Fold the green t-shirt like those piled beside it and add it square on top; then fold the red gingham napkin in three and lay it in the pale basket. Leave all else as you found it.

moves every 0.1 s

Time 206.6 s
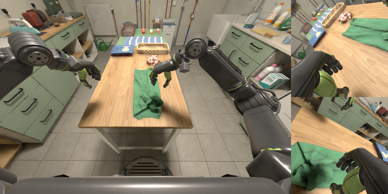C550 R522586348500600500406500535041t515519624i521574625m504575625r487575621l472577609e601572305 L442580344500600500466500406044t515483624i521424625m504423625r487423621l472421609e378559276 E500550

R494501502500488500500
R495501502500489500500
R497500501501491500500
R498500500501493500500
hold
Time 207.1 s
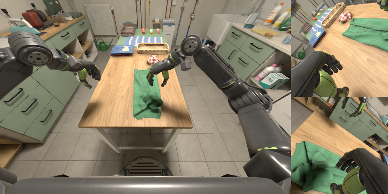C550 R519587348500600500402500518041t515519624i521574625m504575625r487575621l472577609e596573307 L442580343500600500466500406044t515483624i521424625m504423625r487423621l472421609e378559276 E500550

hold
hold
R500501499500499501500
R498503499500498500500
R496506499500496500500
R494508498500495500500
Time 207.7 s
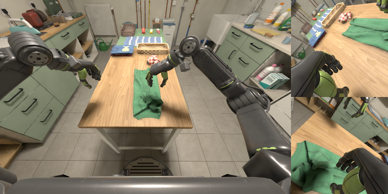C550 R518589349500600500401500515041t515519624i521574625m504575625r487575621l472577609e595573307 L442580343500600500466500406044t515483624i521424625m504423625r487423621l472421609e378559276 E500550

R493510497500494500500
R493510497500494500500
R493509497500494500500
R493508498500494500500
R495507498500496500500
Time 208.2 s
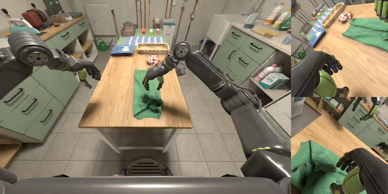C550 R514594348500600500400500504041t515519624i521574625m504575625r487575621l472577609e592576309 L442580343500600500466500406044t515483624i521424625m504423625r487423621l472421609e378559276 E500550

R498505498500498500500
hold
R500499499500499501500
hold
R501499499500500500500
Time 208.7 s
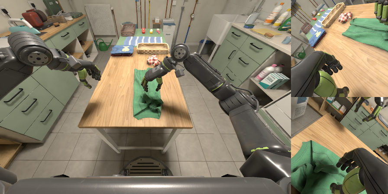C550 R513596347500600500400500501041t515519624i521574625m504575625r487575621l472577609e591577309 L442580343500600500466500406044t515483624i521424625m504423625r487423621l472421609e378559276 E500550

hold
R499499495500500498500e501495501
R497499491500500496500
R495500487501500493500
R493502483500500492500
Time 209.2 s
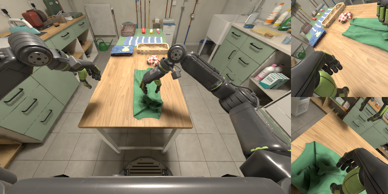C550 R511596343508600500400508501041t515519624i521574625m504575625r487575621l472577609e590575310 L442580343500600500466500406044t515483624i521424625m504423625r487423621l472421609e378559276 E500550

R492503482500500492500
R493505483500500492500
R495506486500500493500
R496507489500500495500
R498509493
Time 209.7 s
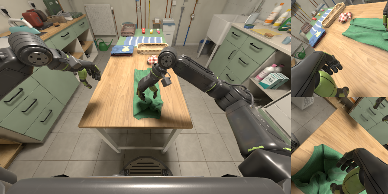C550 R508600336520598500402520501041t515519624i521574625m504575625r487575621l472577609e586574312 L442580343500600500466500406044t515483624i521424625m504423625r487423621l472421609e378559276 E500550

R499510496500500499500
R501511499
R501512499
R501511499
R501508499
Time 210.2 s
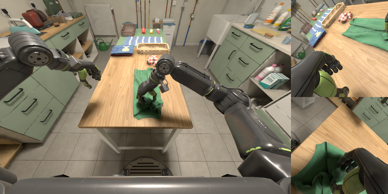C550 R508606336521598500402521501041t515519624i521574625m504575625r487575621l472577609e587577311 L442580343500600500466500406044t515483624i521424625m504423625r487423621l472421609e378559276 E500550

R503503500
R505500499
R508498499
R510498499
R511498499
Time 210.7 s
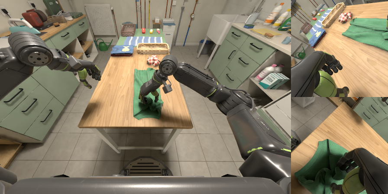C550 R511607336521598500402521501041t515519624i521574625m504575625r487575621l472577609e589578309 L442580343500600500466500406044t515483624i521424625m504423625r487423621l472421609e378559276 E500550

R511498499
R512498499
R512498499
R512499499
R512499499
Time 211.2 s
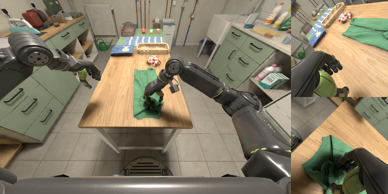C550 R517607335521598500402521501041t515519624i521575625m504575625r487575621l472577609e594578307 L442580343500600500466500406044t515483624i521424625m504423625r487423621l472421609e378559276 E500550

R513499500
R512499500
R512499499
R512499499
R512499499
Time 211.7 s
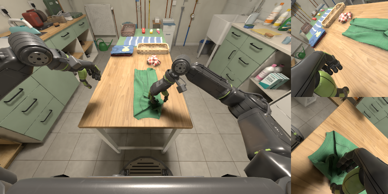C550 R524606336521598500402521501041t515519624i521575625m504575625r487575621l472577609e599577304 L442580344500600500466500406044t515483624i521424625m504423625r487423621l472421609e378559276 E500550

R512499499
R511500499
R510500499
R508499499
R506498499t500501500r500496500l500496500
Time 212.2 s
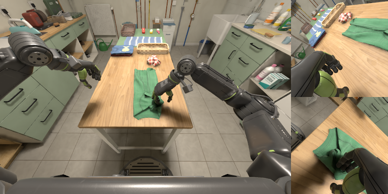C550 R529607336521598500402521501041t515519624i521574625m504575625r487575621l472577609e602577302 L442580344500600500466500406044t515483624i521424625m504423625r487423621l472421609e378559276 E500550

R503495499t500506500i500497500m500499500r500494500l500494500
R501490499t500501500i500499500m499500500r500498500l500498500
R501485500t500506499i500497500m500498500r500497500l501497500
R501482500t500498500i500501500m500499500r500503500l501503500
R501481500i500501500
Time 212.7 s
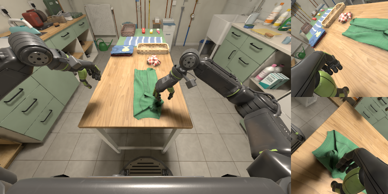C550 R529600336521598500402521501035t515523624i521573625m504573625r487572621l473574609e602575303 L442580344500600500466500406044t515483624i521424625m504423625r487423621l472421609e378559276 E500550

R502482502500502501500i500501500l500503500
R503483505500504502500
R506484509500506503500
R509485513500509504500
R510486517501511505500
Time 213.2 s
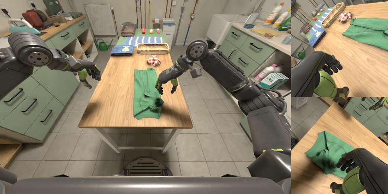C550 R531592340517599498402517510038t515521624i521573625m504573625r487574621l473575609e603571303 L442580344500600500466500406044t515483624i521424625m504423625r487423621l472421609e378559276 E500550

R511488520501512506500
R513490522501514507500
R514492523502515507500
R514494522503514506500e509497494
R511496518503511505500
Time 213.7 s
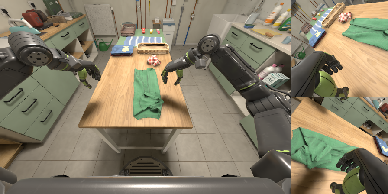C550 R538587353503600499407503537038t515521624i521573625m504573625r487574621l473575609e607570300 L442580343500600500466500406044t515483624i521424625m504423625r487423621l472421609e378559276 E500550

R508497512502509504500
R504498506
hold
hold
hold
hold
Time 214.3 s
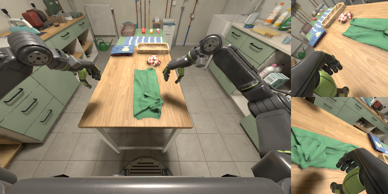C550 R539587356500600500410500543038t515521624i521573625m504573625r487574621l473575609e609570299 L442579343500600500466500406044t515483624i521424625m504423625r487423621l472421609e378559276 E500550

B501500500
B508500499
B519501498
B526502498
B523502499
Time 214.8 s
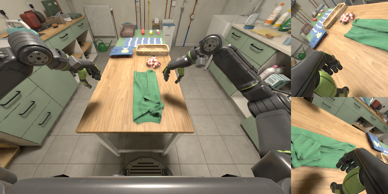C550 R539586356500600500410500543038t515521624i521573625m504573625r487574621l473575609e608570300 L442579344500600501466501406044t515483624i521424625m504423625r487423621l472421609e378559277 E500550

hold
hold
hold
hold
hold
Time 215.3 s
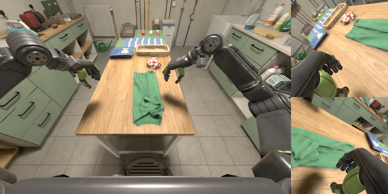C550 R539586356500600500410500543038t515521624i521573625m504573625r487574621l473575609e609570300 L442579344500600501466501406044t515483624i521424625m504423625r487423621l472421609e378559277 E500550

hold
hold
hold
hold
hold
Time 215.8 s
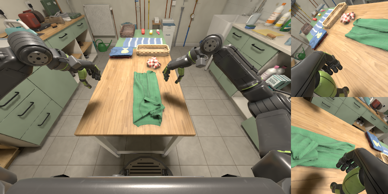C550 R539587356500600500410500543038t515521624i521573625m504573625r487574621l473575609e609570299 L442579343500600500466500406044t515483624i521424625m504423625r487423621l472421609e378559276 E500550

R498500504500502500500 L505501505t500501500i500499500m500499500r500499500l500499500
R495502510499504501500 L510503512500501499500
R492503515499505501500 L515506519
R491504519499507501500 L519507523500502498500
R489504522499509502500 L523508527500502498500
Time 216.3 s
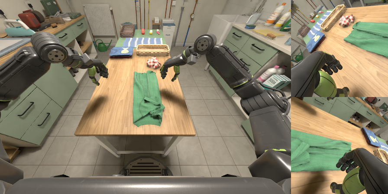C550 R535589364498600498414500552038t515521624i521573625m504573625r487574621l473575609e604570303 L450583353503600500464501407046t515484624i521423625m504422625r487422621l472420609e383562284 E500550

R488505524499510502500t500498500i500502500m500502500r500502500l500502500 L525509530501502498500
R487505525499510502500 L526509531501502497500
R487505525500510502500i500501500 L526509531500502497500
R487505525500510502500 L525509531500502498500
R487505525500509502500t500497500i500502500m500503500r500503500l500503500 L525509531501502498500
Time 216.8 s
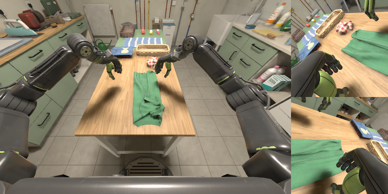C550 R528592378494600496426498567041t515519624i521575625m504575625r487576621l473577609e594570309 L464589370507600499460502408046t515484624i521423625m504422625r487422621l472420609e396566298 E500550

R487505524500509502500 L525509531501502498500
R487505524500510502500m500502500 L526509531501503497500
R487505525499510502500 L526509531501503497500
R487504525500510502500 L525509531500502498500e532497519
R487504525500510502500 L525509531500502498500
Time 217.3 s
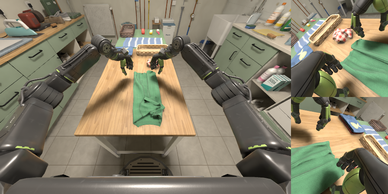C550 R520595392489599496440496580046t515516624i521577625m504578625r487578621l473580609e581569314 L479595388511599498456503410046t515484624i521423625m504422625r487422621l472420609e413567309 E500550

R488505524500510502500 L525508531501502497500
R489505522501509502500 L523508529501502498500
R490503520501508502500 L521507525501501498500
R492502515500506501500 L516505519501501498500
R494501510500505501500 L511503513
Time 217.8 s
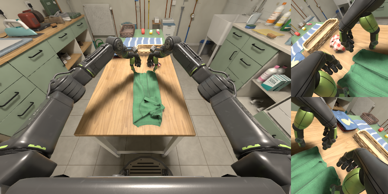C550 R514598404485599497452496588046t515516624i521577625m504578625r487578621l473580609e567565317 L490599402515599497453505412046t515484624i521423625m504422625r487422621l472420609e432566316 E500550

R497499504 L505500506
R499499500
L500498499
hold
hold
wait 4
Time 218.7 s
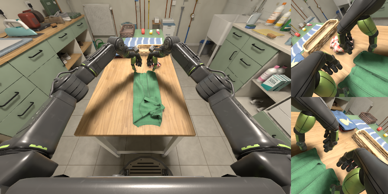C550 R514598405485599498453495588046t515516624i521577625m504578625r487578621l473580609e565565318 L491599403515599498453505412046t515484624i521423625m504422625r487422621l472420609e435565317 E500550

R501501499 L500501499
R501504500 L501504501
R501508502 L501508502499500500500
R501511503 L501511502
R501513501 L501513501
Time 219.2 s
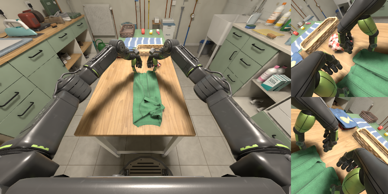C550 R514602406484599497453495588046t515516624i521577625m504578625r487578621l473580609e564566318 L491603404515599497453505412046t515484624i521423625m504422625r487422621l472420609e437566317 E500550

R500513500 L501514500
R500513499 L500514499
R500513498 L500513498
R501511498 L500509499
R501506498 L500506499
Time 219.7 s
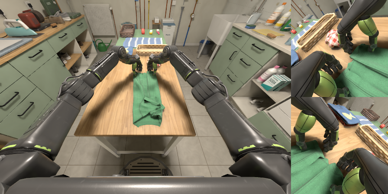C550 R514610407484599497453495588046t515516624i521577625m504578625r487578621l473580609e563569317 L491611405515599497453505412046t515484624i521423625m504422625r487422621l472420609e439569317 E500550

R501504498 L500504498
R500503498 L500504498
R500503498 L500503498
R500503499 L500503498
R500503499 L499503499
